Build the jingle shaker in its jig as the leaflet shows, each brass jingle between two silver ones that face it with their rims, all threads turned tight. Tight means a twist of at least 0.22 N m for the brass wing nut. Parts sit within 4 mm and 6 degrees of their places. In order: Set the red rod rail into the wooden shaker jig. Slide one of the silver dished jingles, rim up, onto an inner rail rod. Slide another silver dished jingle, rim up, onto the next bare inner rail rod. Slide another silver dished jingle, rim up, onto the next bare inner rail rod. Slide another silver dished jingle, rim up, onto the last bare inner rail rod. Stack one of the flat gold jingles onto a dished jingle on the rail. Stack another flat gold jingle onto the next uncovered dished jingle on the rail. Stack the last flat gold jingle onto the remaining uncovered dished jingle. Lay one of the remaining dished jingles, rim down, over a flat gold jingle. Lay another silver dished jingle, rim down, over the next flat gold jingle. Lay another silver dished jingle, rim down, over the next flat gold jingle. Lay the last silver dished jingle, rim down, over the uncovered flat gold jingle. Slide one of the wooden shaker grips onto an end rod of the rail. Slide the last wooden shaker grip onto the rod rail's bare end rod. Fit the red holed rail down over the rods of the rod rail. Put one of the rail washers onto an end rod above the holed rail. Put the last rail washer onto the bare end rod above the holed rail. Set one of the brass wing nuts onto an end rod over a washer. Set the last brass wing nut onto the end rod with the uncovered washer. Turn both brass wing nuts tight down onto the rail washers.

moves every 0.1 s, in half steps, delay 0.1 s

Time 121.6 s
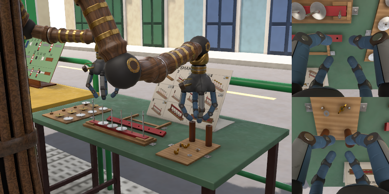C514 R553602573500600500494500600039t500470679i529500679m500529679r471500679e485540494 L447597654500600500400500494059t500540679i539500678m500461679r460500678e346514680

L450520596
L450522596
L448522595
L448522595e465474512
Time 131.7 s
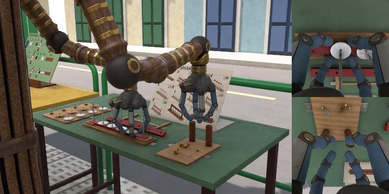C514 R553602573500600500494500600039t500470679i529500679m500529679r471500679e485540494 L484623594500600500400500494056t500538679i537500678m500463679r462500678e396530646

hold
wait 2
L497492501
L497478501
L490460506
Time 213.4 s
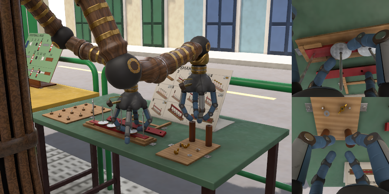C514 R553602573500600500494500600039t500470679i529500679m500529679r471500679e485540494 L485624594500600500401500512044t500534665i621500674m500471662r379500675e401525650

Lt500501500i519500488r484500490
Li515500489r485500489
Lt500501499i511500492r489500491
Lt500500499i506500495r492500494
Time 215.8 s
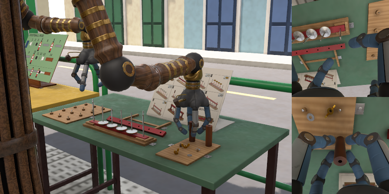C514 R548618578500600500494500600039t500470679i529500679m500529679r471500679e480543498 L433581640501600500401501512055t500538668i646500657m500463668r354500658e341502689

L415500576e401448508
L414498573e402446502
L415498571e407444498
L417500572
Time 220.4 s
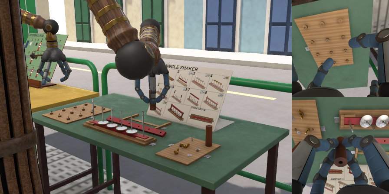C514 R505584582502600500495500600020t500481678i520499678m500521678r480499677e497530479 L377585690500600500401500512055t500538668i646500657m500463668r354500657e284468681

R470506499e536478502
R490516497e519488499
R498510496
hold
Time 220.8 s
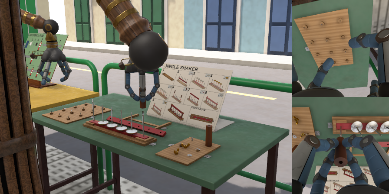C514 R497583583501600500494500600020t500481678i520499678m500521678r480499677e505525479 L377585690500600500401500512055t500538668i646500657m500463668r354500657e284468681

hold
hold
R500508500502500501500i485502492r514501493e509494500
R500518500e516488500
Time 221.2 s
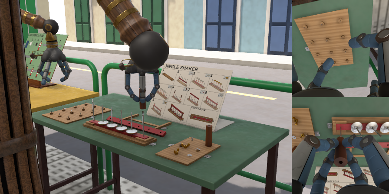C514 R497583582500600500494500600020t500481678i520499678m500521678r480499677e505524479 L377585690500600500401500512055t500538668i646500657m500463668r354500657e284468681

R501522498e521486500
R501524498e518486501
R502538497e507494500
R500554496
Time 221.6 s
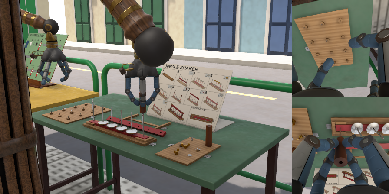C514 R497588583500600500494500600020t500481678i520499678m500521678r480500678e508522479 L377585690500600500401500512055t500538668i646500657m500463668r354500657e284468681

R499570497
R498580499
R499574497502500501500
R499562497
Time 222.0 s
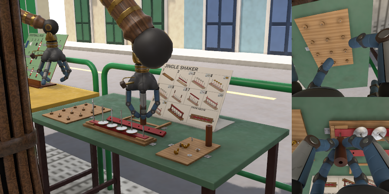C514 R497603583500600500495500600020t500481678i520499678m500521678r480500678e507523479 L377585690500600500401500512055t500538668i646500657m500463668r354500657e284468681

R500544496
R500528496
R501512498
R499504497
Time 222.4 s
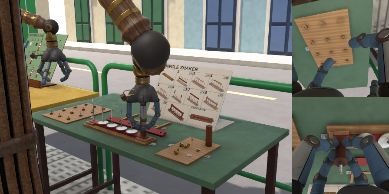C514 R497614583499600501494499600020t500481678i520499678m500521678r480500678e506524480 L377585690500600500401500512055t500538668i646500657m500463668r354500657e284468681

Ri485503492
hold
Rt500508496i489502494m499488494r510501495
Rt500503499i496500498m500496498r504500498
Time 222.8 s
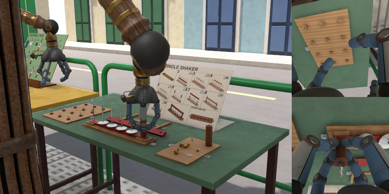C514 R497615583499600501495499600020t500481678i520500678m500521678r480500678e505524480 L377585690500600500401500512055t500538668i646500657m500463668r354500657e284468681

Rt500499500i501500500m500501500r499500500
Rt500499500i501500500r499500500
Rt500498500i502500500m500501500r498500500
Rt500498500i502500500m500502500r498500500
Rt500494500i506500500m500506500r494500500
Rt500493500i506500500m500506500r494500500
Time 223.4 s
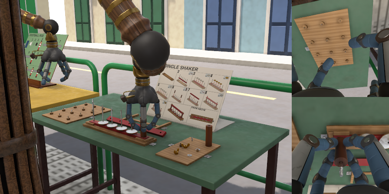C514 R497615583499600501495499600026t500478678i523500678m500523678r478500678e505524480 L377585690500600500401500512055t500538668i646500657m500463668r354500657e284469681

Rr495500500
Rt500497501i503500501r497500501
R499496497r498500501
R501478498e497502501
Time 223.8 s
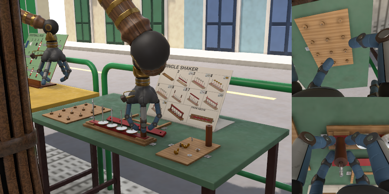C514 R497615583499600501495499600038t500471678i529500678m500529678r472500678e505524480 L377585690500600500401500512055t500538668i646500657m500463668r354500657e284468681

R501460498
R499450497
R499446497
R501430498
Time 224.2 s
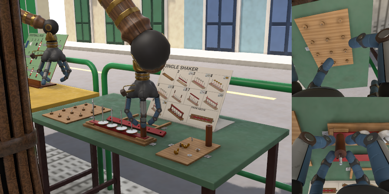C514 R497607583499600501495499600039t500471679i529500679m500529678r471500679e506524479 L377585690500600500401500512055t500538668i646500657m500463668r354500657e284468681

R504418498
R521422491e514486499
R539438488e513484494
R543466485
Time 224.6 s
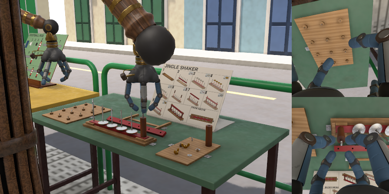C514 R499591582499600501494499600039t500471679i529500679m500529678r471500679e509520477 L377585690500600500401500512055t500538668i646500657m500463668r354500657e284468681

R541490484
R551502483
R569506480498500499500
R584514474
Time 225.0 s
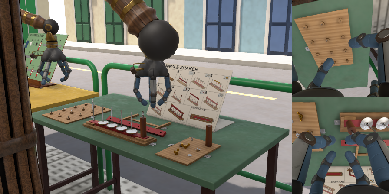C514 R509587579499600501495499600039t500471679i529500679m500529678r471500679e511517474 L377585690500600500401500512055t500538668i646500657m500463668r354500657e284468681

R595520471
R598526469
R598528469
R598528469
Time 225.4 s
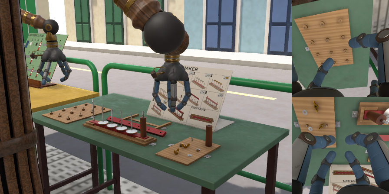C514 R529591574499600500494500600039t500471679i529500679m500529678r471500679e515512471 L377585690500600500401500512055t500538668i646500657m500463668r354500657e284468681

R596528469
R595528471
R592526472
R576520476
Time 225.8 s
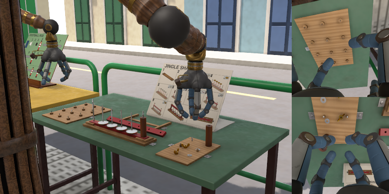C514 R550598568499600500494500600039t500471679i529500679m500529678r471500679e518508471 L378585690500600500401500512055t500538668i646500657m500463668r354500657e284468681

R554514482
R527508490
R507500495
hold
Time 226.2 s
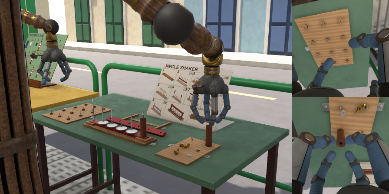C514 R563602565499600500494500600039t500471679i529500679m500529678r471500679e521507473 L378585690500600500401500512055t500538668i646500657m500463668r354500657e284468680

R498498499499500497500
hold
hold
R496520500
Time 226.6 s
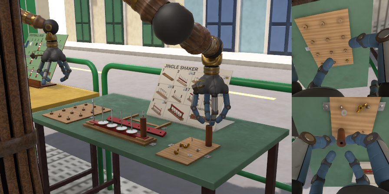C514 R563602564500600500494500600039t500471679i529500679m500529678r471500679e521507473 L377585689500600500401500512055t500538668i646500657m500463668r354500657e284468680

R496542500
R496556500
R497558498
R498552499
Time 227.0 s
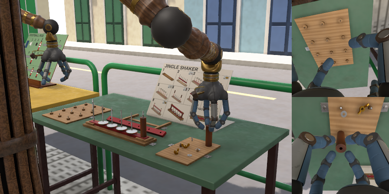C514 R563610565500600499494501600039t500471679i529500679m500529678r471500679e519510475 L378585690500600500401500512055t500538668i646500657m500463668r354500657e284468681

R499536497
R499518497
hold
hold
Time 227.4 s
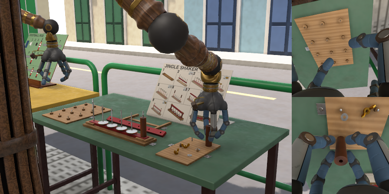C514 R563618565500600500494500600039t500471679i529500679m500529678r471500679e517513477 L378585690500600500401500512055t500538668i646500657m500463668r354500657e284468680

hold
hold
Rt500503500i497500500m500498500r502500500
Rt500509500i491500500m500492500r508500500
Rt500513500i487500500m500489500r512500500
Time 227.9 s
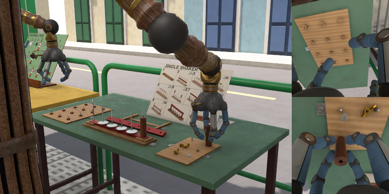C514 R563618565500600500494500600036t500472679i528500679m500528679r472500679e517513477 L378585690500600500401500512055t500538668i646500657m500463668r354500657e284468680

Rt500511500i488500500m500488500r512500500
Rt500503499i493500499m500498500r506500499
Rt500504497i494501496m500495497r505500497
Rt500509494i487501491m500488492r511500492
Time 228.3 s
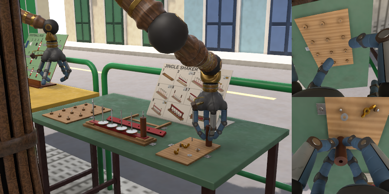C514 R563618565500600500494500600023t500480680i521500681m500523680r479500680e517513477 L377585690500600500401500512055t500538668i646500657m500463668r354500657e284468681

Rt500513492i481500488m500481489r518500489
R498496499t500513493i481500489m500481489r518500489
R498478499r518501490
R498462499
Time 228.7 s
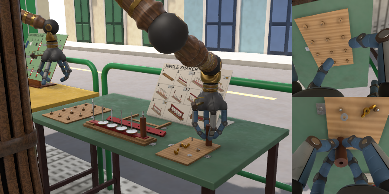C514 R563618565500600500494500600020t500482678i519500679m500522679r480499678e517513477 L378585690500600500401500512055t500538668i646500657m500463668r354500657e284468681

R497456498
R491458504
R467460518e506492497
R441462535e502500501
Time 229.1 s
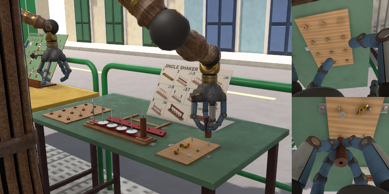C514 R561608566500600500494500600020t500482678i519500679m500522679r480499678e518510475 L377585689500600500401500512055t500538668i646500657m500463668r354500657e284468681

R421468545e496510511
R408476551e494518519
R406480552
R407480553
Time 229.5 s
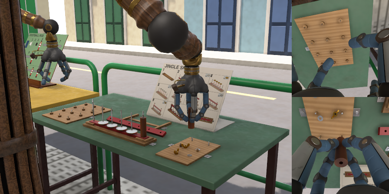C514 R543602576500600500494500600020t500482678i519500679m500522679r480499678e517512476 L377585690500600500401500512055t500538668i646500657m500463668r354500657e284468681

R408480551
R408482551
R407482553
R408480551m501481489r517502490
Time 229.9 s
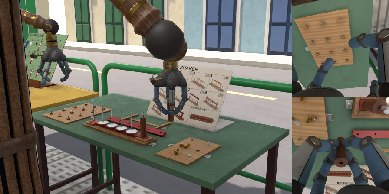C514 R523598587500600500494500600020t500482678i519500679m500522679r480499678e515518483 L377585690500600500401500512055t500538668i646500657m500463668r354500657e284468681

R407480550
R408480551
R408480551
R408480551
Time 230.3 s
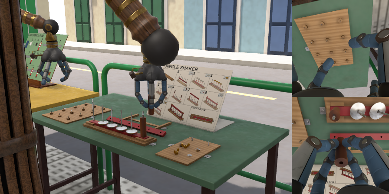C514 R503594599500600500494500600020t500482678i519500679m500522679r480500678e513524494 L377585690500600500401500512055t500538668i646500657m500463668r354500657e284468681

R408480551
R408480551
R407480550
R408480551
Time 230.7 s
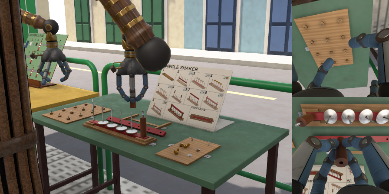C514 R483589611500600499494501600020t500482678i519500679m500522679r480500678e508530508 L377585690500600500401500512055t500538668i646500657m500463668r354500657e284468681

R408480551
R409482550
R410482548
R412480549
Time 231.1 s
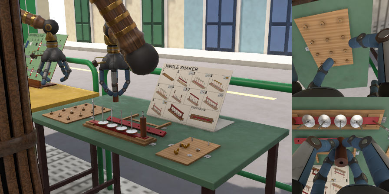C514 R462585622500600499494501600020t500482678i519500679m500522679r480500678e499536525 L377585690500600500401500512055t500538668i646500657m500463668r354500657e284468681

R416480546e443518567
R422482543t500511494i482502490m501480489r517502491e454508564
R427486539e495486569
R435490537e527466578
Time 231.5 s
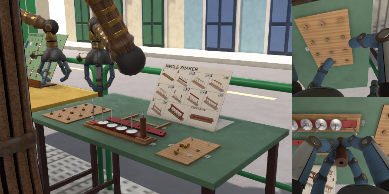C514 R444582633500600499494501600020t500482678i519500679m500522679r480500678e488539541 L377585690500600500401500512055t500538668i646500657m500463668r354500657e284468681

R453500526e535464564
R477514512e527476534
R495518501e514490508
hold
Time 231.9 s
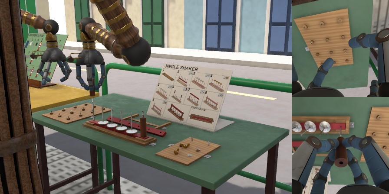C514 R435583638501600499494501600020t500482678i519500679m500522679r480500678e493533554 L377585690500600500401500512055t500538668i646500657m500463668r354500657e284469681

hold
R502498497502500501500
hold
hold
